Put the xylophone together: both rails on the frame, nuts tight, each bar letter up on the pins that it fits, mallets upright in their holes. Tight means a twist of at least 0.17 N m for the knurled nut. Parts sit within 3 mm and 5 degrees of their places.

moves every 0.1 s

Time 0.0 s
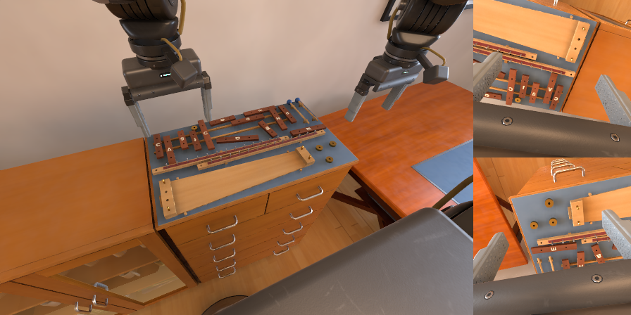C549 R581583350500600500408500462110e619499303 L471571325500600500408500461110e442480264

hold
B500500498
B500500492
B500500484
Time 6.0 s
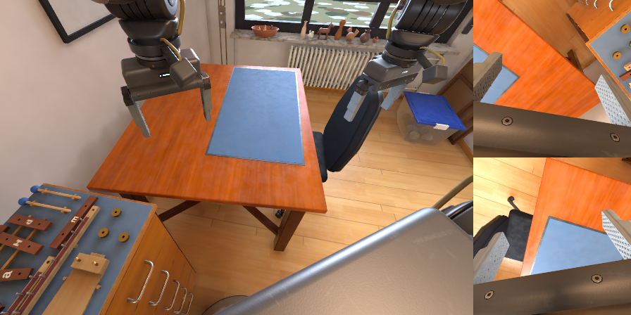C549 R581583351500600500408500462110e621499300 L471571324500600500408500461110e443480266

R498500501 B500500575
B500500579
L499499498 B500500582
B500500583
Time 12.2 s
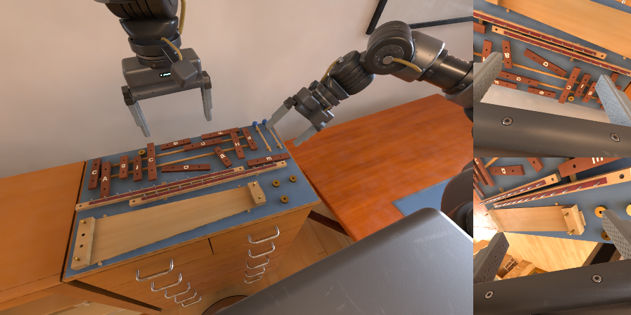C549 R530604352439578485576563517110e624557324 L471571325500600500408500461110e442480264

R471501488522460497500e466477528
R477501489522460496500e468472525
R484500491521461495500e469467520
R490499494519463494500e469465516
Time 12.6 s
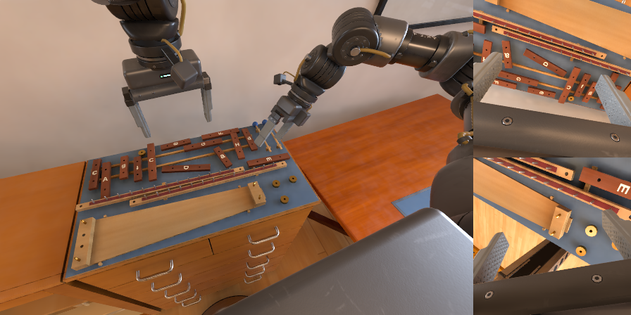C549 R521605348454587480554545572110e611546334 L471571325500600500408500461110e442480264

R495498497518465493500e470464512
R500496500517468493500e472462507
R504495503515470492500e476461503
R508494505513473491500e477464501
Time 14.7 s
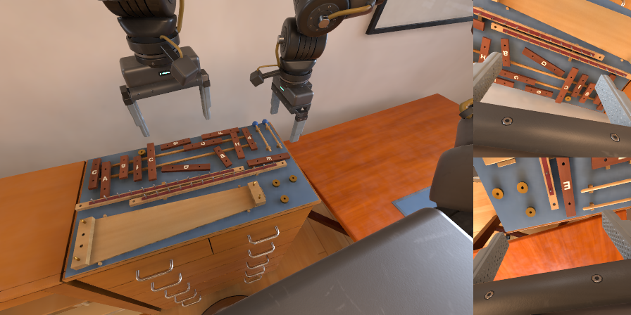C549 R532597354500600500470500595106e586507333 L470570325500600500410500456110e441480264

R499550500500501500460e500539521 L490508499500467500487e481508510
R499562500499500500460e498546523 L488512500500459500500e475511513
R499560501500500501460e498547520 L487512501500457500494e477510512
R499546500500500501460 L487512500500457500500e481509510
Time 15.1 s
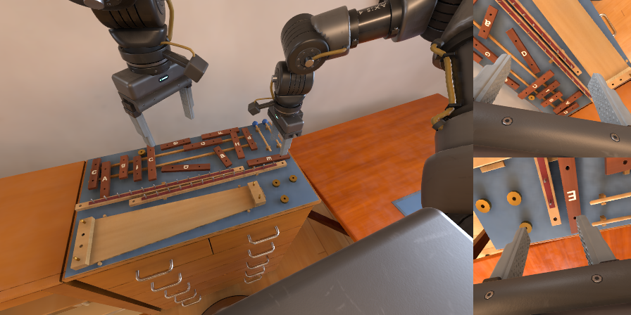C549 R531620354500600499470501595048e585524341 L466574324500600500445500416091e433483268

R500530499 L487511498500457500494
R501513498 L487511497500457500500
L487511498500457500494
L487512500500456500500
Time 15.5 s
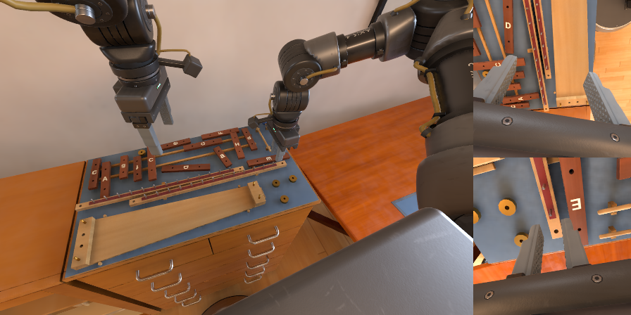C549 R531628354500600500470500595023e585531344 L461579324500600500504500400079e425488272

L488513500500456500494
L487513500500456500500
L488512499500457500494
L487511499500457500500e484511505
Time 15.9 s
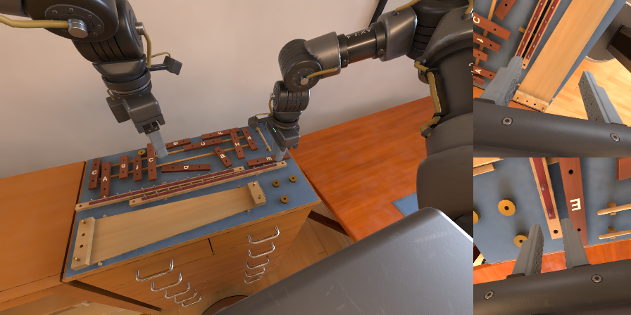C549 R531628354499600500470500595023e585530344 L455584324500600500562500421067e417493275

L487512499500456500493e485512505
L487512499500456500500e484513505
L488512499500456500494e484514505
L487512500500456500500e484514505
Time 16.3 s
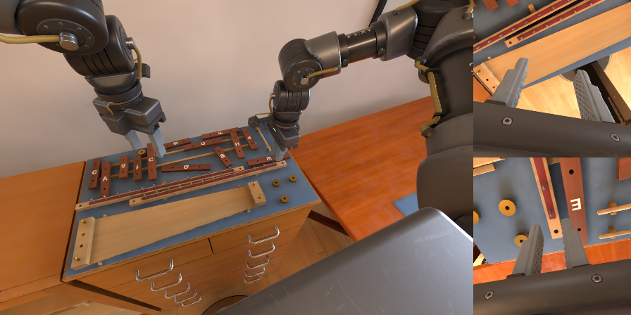C549 R531628354499600500470500595023e585530344 L450589324501600500596500472054e411499278

L487512500500457500494e485514505
L487512499500457500500e485514504
L488512498500456500494e486514504
L488511499500456500500
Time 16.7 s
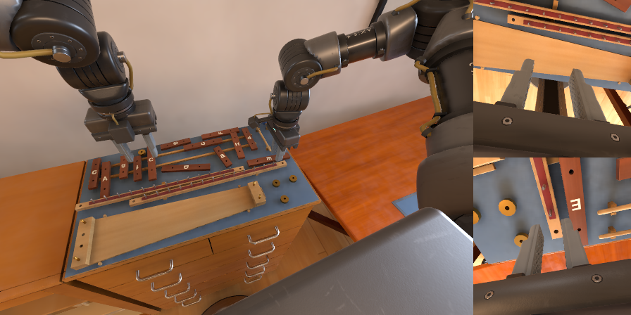C549 R532628354499600500470500595023e585530344 L445594324500600500594499533042e404504279

L489511500500456500494
L490511500500456500500
L491510500500457500494
L492509499500457500500
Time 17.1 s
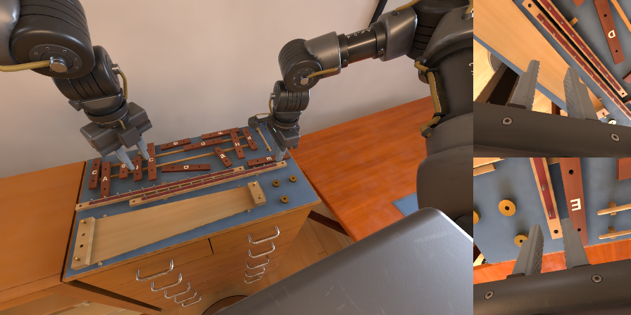C549 R532628354499600500470500595023e585530344 L441599324500600500557500582030e399511281

L493509499500457500494e493510502
L494509499500456500500e497503500
L494510500500457500496e498502500
R500500500 L492515500500462500500e494509501
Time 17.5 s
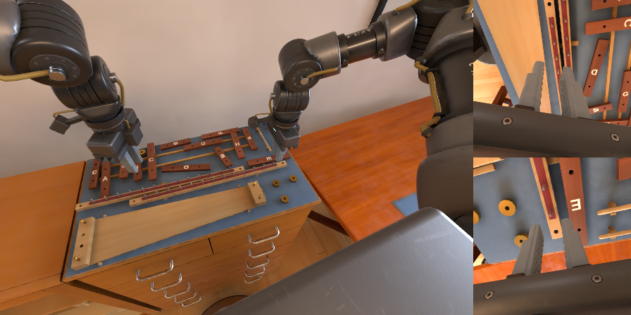C549 R532628354500600500470500595023e585530344 L438602324500600501499499600020e397513281

L489524499499469500500
L486538499500482500500
L486548500500493500500
L491543499
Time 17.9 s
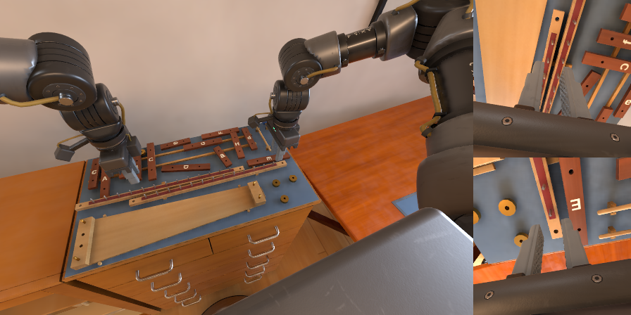C549 R531628354499600500470500595023e585530344 L433616323500600500470500595020e392524284

L496528500
L500512500
hold
hold
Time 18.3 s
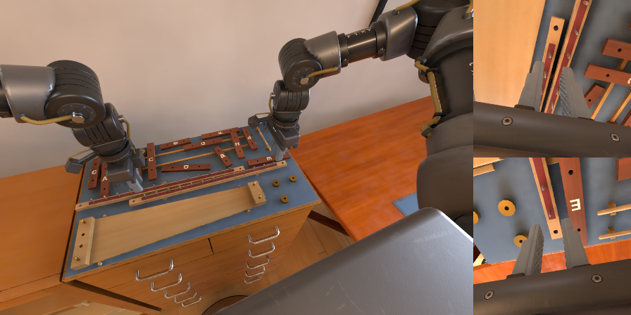C549 R531628354499600500470500595023e585530344 L432624323500600500470500595020e391529285

hold
hold
hold
R500496500 L500496499
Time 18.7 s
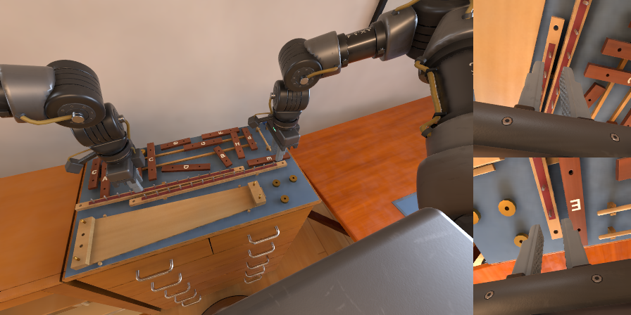C549 R531628354500600500470500595023e585530344 L432624323500600500470500595020e392529285

R501493500 L501494499500500499500
R501497499 L502498499
R502504499501500499500 L501505498
R501506500 L501506499
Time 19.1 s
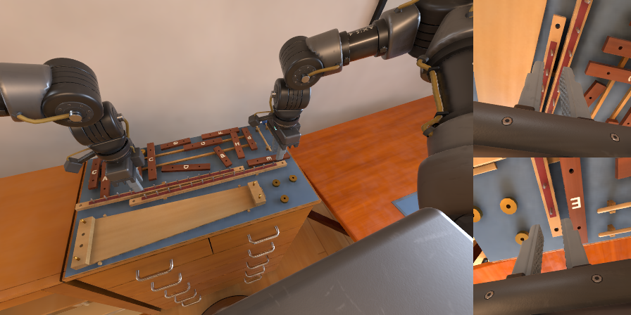C549 R532627354500600500470500595023e585530344 L433623323500600500470500595020e391529285

L500503500
hold
hold
hold
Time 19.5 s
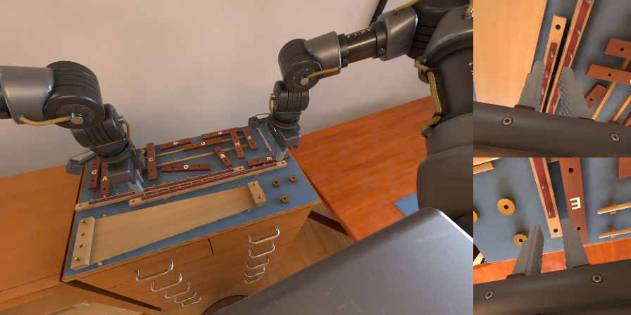C549 R532628354500600500470500595023e585530344 L433624323501600500470500595020e391530285

hold
R500506500 L500506500
R501513500 L500514500e502505503
R501524500499501500500 L500524500e503514506
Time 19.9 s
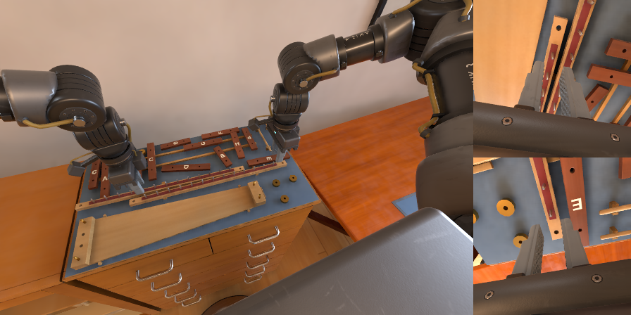C549 R532630354500600500470500595023e585532344 L433627323501600500470500595020e391531286

R501530500 L500529501e503519507
R501527499e499523505 L500527501
R500519500e504521503 L499519500
R500509500e504513501 L500509499
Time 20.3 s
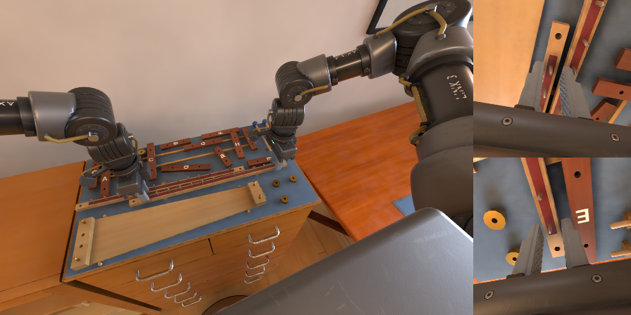C549 R532641354500600499471501596023e584540346 L433637323500600500470500595020e392538287

R500503499
hold
hold
R500500500500500500477 L500501500500500500480
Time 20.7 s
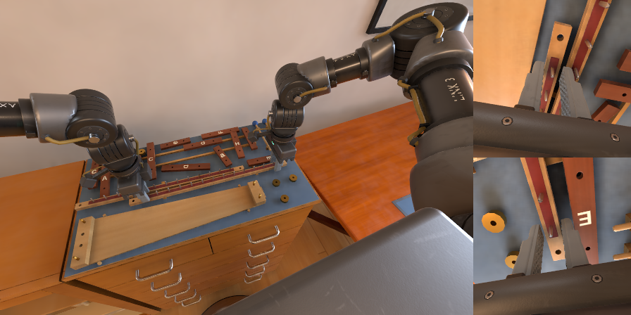C549 R532641354500600500471500596023e584541346 L433637323500600500470500595020e392538288

hold
L500500500
hold
hold
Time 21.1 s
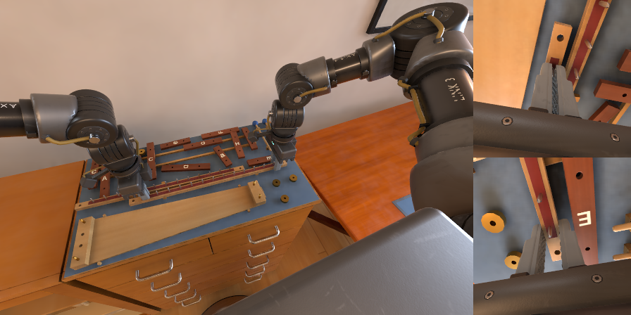C549 R532641354500600500471501596017e584541346 L433637323500600500470500595003e392538288

hold
R500498500 L500499500
R500492500 L500493500
R499485498 L499485498
R495476491 L495475490
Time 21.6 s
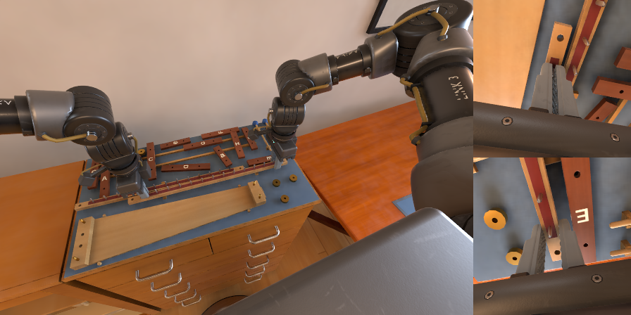C549 R532638354500600500471500596017e585539346 L433635323501600500470500595003e392536287

R490471483 L490471480
R483478473500499500500 L484478469500499500500
R478490466500499500500 L479491460500498500500
R475498463500498500500 L477499457e470494476
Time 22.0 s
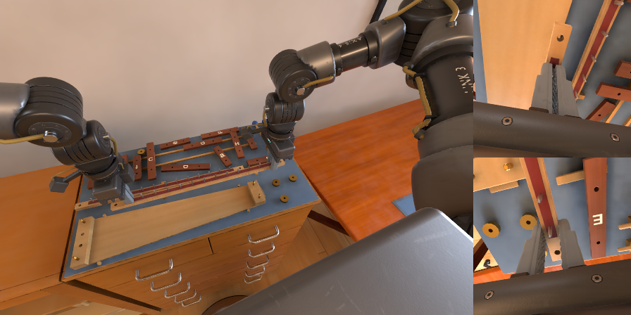C549 R526630344500600500470500595017e580534346 L427626312500600501469499595003e382530280

R474500463 L476500456499498500500
R475501462499498500500 L477500456
R477501462 L478501456499498500500
R478500465500498500500 L480500460
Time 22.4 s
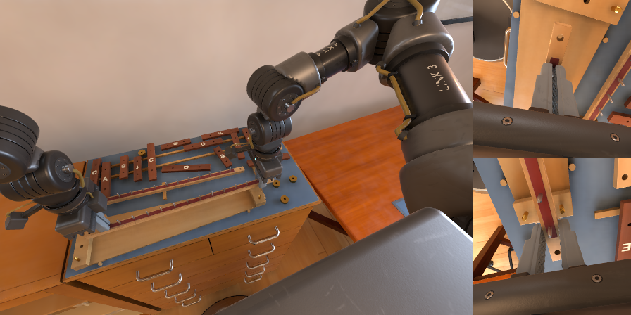C549 R516631329500600500467500594017e566534348 L418627294501600501466500594003e370530268

R481500470e466497501 L482500465499498501500
R487504480e476500501 L488503478
R494507490e486504501 L495507489
R499506497e496504502 L499506497
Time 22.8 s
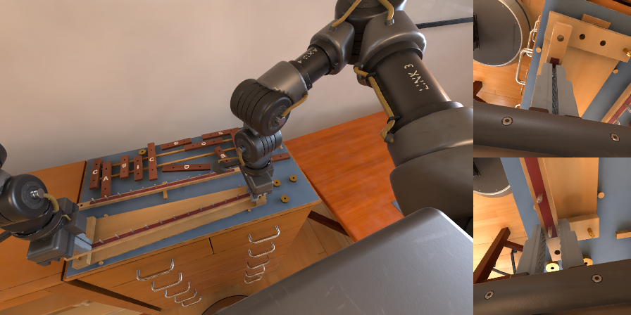C549 R511632320501600500466500594017e556534349 L413629284500600500465500594003e364531262

Re498501500
R500500500
hold
hold
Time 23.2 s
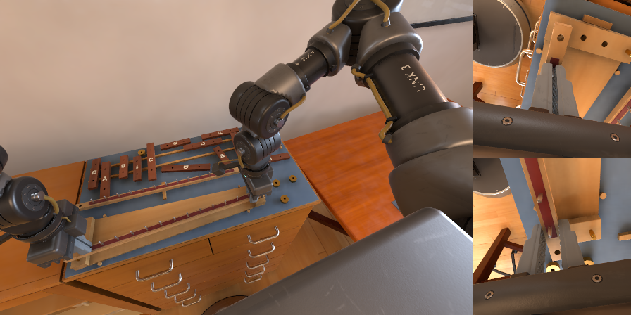C549 R510632320500600500466500594017e555535349 L412629284500600500465500594003e364531261

hold
L501500500
R501501501 L501501500
R500503501 L501502499
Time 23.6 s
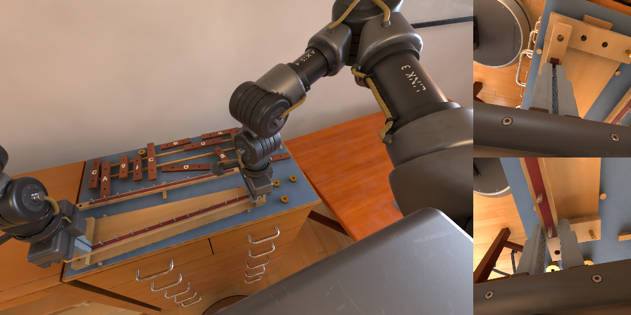C549 R510633320500600500466500594017e555535349 L413629283500600500465500594003e364531261

R500504500 L500503499
R499504500 L500503499
R499504501 L499504500
R499505501 L499505501
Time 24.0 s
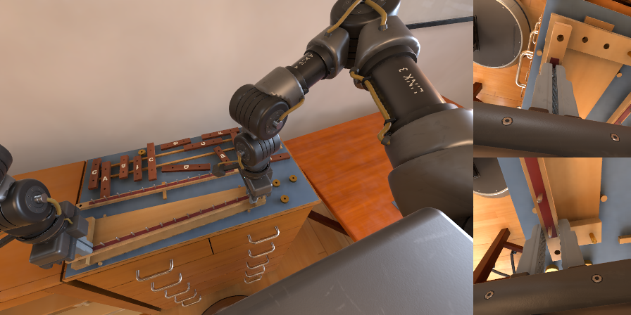C549 R510634320500600500465500594017e555536349 L413630283500600500465500594003e364533262

R501504500500501500500 L501504500
R502502499 L502502499
R501502499 L501501499
R499502500 L499501500
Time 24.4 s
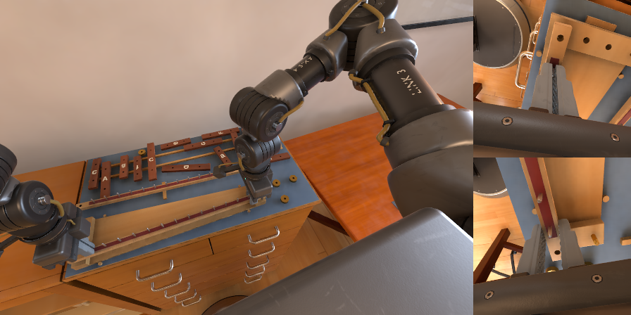C549 R510636320500600500466500594017e555538349 L413632283500600500465500594003e364534262

R499503500 L499503500
R500504500 L500504500
R500505500 L501505499
R501505500 L501506500
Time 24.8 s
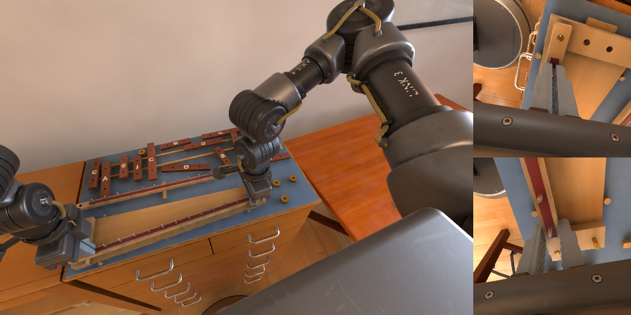C549 R510637320500600500466500594017e555539350 L413633283500600500465500594003e364535263

R501504500
R500502500 L500502500
hold
hold
R500501500500500500515 L500500500500500500526
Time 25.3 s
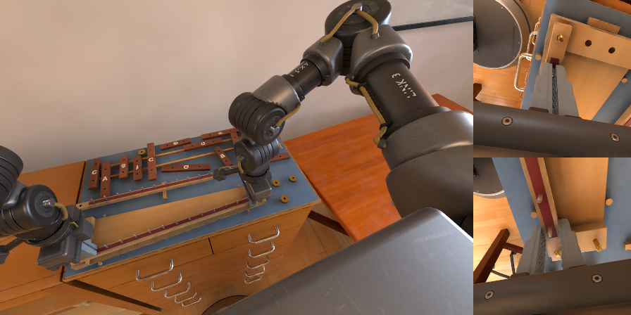C549 R510638320500600500466500594017e554540350 L413635284500600500465500594003e364536263

R500501500500500500512
hold
hold
hold
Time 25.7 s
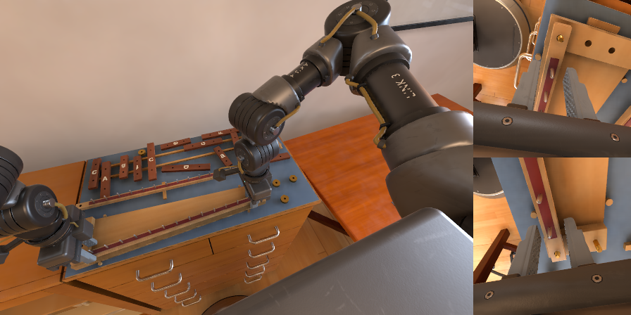C549 R510639320500600500466500594029e554540350 L413635283500600500465500594029e364536263

hold
R500497500 L500497500
R500489500 L500490500e500488497
R499479503 L497482505
R495465513 L490476519500501500500
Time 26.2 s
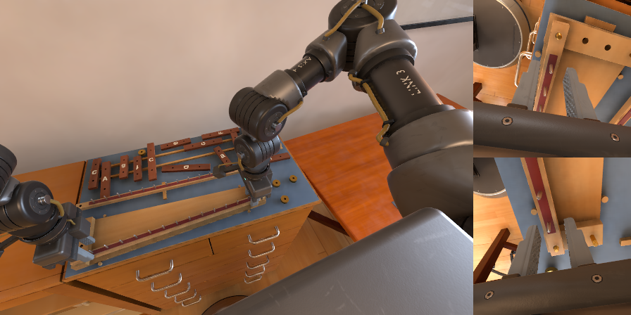C549 R510634321500600500466500594029e555537349 L412631284500600500465500594029e364532262

R490460527500501501500e515467492 L482475535500502501500
R483471546499502502500e514478494 L475484550500503501500
R480489558499503502500 L472495557500503501500
R480504560499503502500 L471501559499502502500
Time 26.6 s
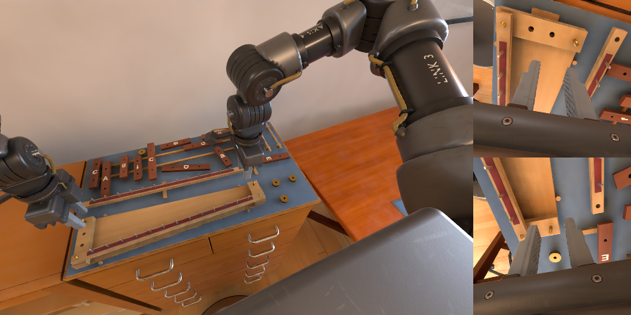C549 R504623337498600499468500595029e560528348 L403624303499600500468500595029e366529263

R483513551500503501500 L474502552500502502500e518500521
R490519529 L483505534e514501516
R496518509 L491506516501501501500e506506509
R499510499 L497505504e502507505
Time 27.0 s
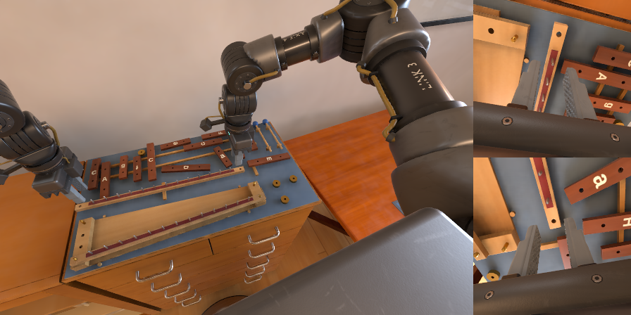C549 R499629350497600498471501596029e557534348 L396626317498600499470500595029e371530269

R500503498 Le501502502
hold
hold
R500507500 L500506501
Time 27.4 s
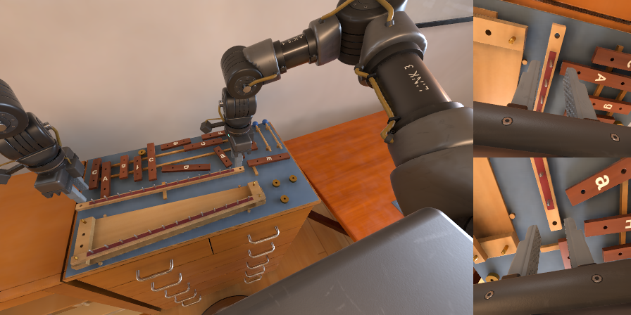C549 R499630351497600499471500596029e557534349 L395626318497600499470500595029e371530270

R500514500 L500513500
R499524500 L499524499
R499530500 L499531500
R499527500 L499529501
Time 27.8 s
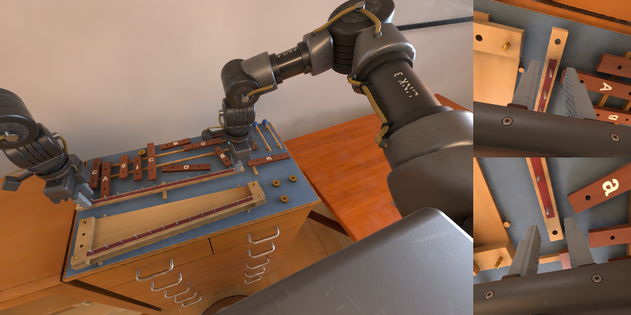C549 R499639351497600499470500596029e555541350 L395635318497600499470500595029e371536272

R500519500 L500520501
R500509500 L500509499
hold
hold
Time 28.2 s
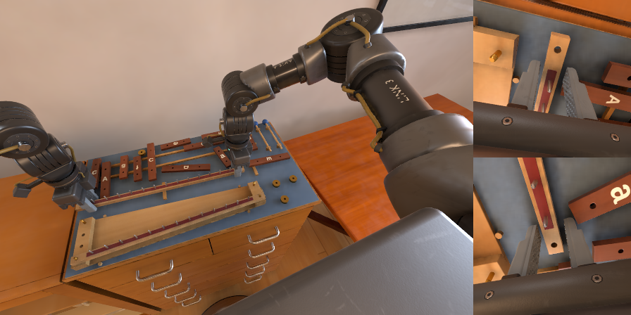C549 R499644351497600499471500596029e554544350 L395640318497600499470500595029e371540272

R500500499500500501471 L500499500500500500471
hold
hold
hold
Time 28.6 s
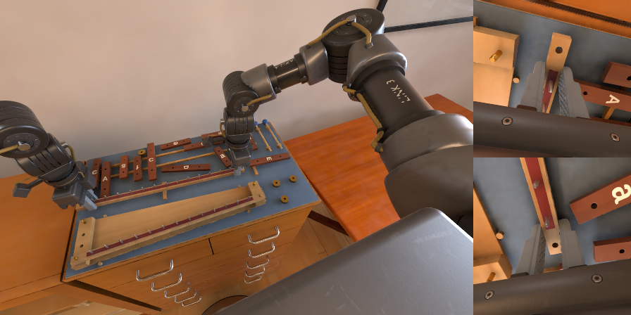C549 R499644350496600499471500596017e555544350 L395640318497600499470500595018e371540272

hold
hold
R500499500
R500494500 L500494500
R501487499 L501487499
